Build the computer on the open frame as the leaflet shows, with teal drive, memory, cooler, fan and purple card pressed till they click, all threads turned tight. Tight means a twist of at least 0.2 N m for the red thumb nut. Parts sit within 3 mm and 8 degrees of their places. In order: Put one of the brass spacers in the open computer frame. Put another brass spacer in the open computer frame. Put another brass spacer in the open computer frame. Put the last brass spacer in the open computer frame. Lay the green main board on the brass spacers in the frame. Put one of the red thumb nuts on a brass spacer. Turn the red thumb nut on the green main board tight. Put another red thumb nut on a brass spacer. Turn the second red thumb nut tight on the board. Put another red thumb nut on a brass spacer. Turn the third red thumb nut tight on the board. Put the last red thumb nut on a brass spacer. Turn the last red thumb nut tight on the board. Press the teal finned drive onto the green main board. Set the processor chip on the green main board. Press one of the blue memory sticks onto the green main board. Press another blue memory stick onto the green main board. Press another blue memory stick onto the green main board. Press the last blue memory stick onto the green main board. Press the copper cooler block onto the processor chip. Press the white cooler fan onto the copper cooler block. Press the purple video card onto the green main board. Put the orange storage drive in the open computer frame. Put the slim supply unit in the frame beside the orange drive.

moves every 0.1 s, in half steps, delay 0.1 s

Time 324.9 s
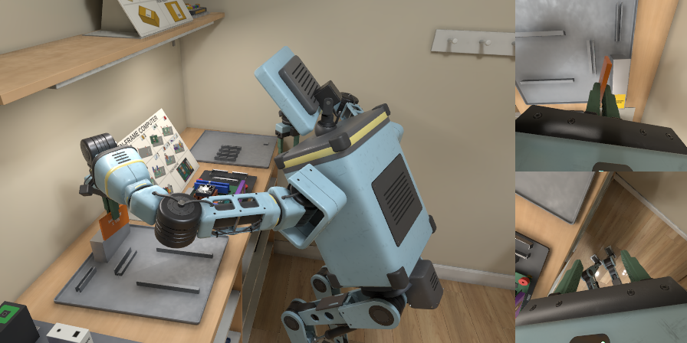C530 R535673595501600500584500555070e600633635 L401659462499600500410499543006e457625413

L568504607501542498500
L569504610501544498500
L568504607501544498500e482482552
L568502607501544498500
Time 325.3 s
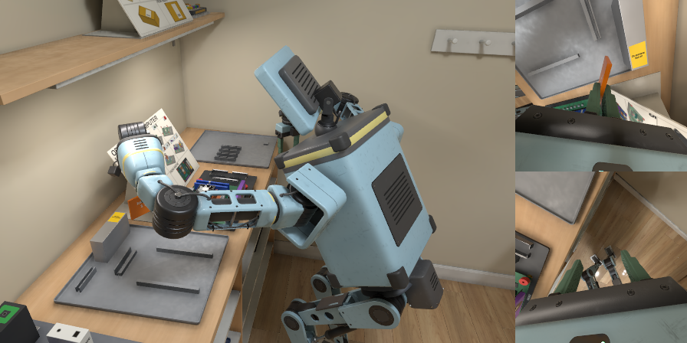C530 R535673595500600500584500555070e600633635 L416659485499600500428499569006e454624420

L567500605500544500500
L567502605500546500500
L567504605501544498500
L567502605501542498500e490482586
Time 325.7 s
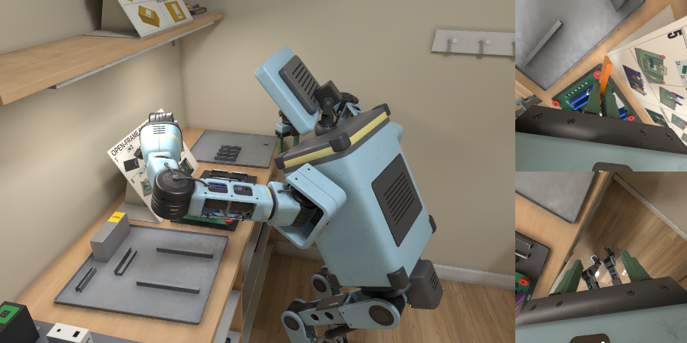C530 R535673595500600500584500555070e600633635 L431660508499600500455500589006e450620435

L566502606500542500500
L568502607500542500500
L567502605501538498500
L567500605503536499500e513488599
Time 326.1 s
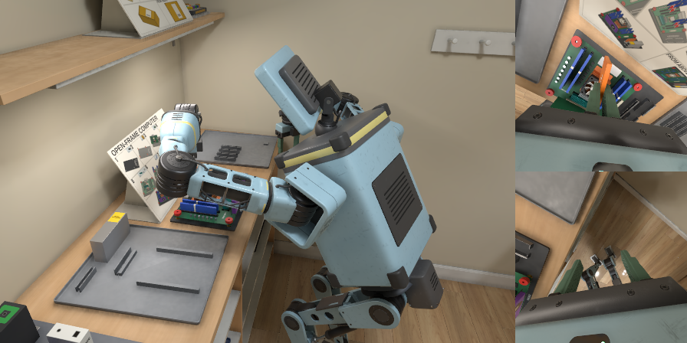C530 R535673595500600500584500555070e600633635 L446660530499600499485501599006e449618454

L567502605502534501500
L567504605500530500500
L566512604500526500500
L562526594502522501500
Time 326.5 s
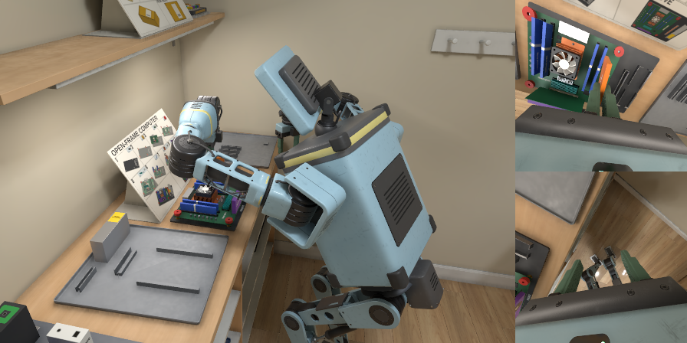C530 R535673595500600500584500555070e600633635 L461661553500600500510500599006e454616477

L543552563502514501500
L519570527
L503562506
L500542500e496512495
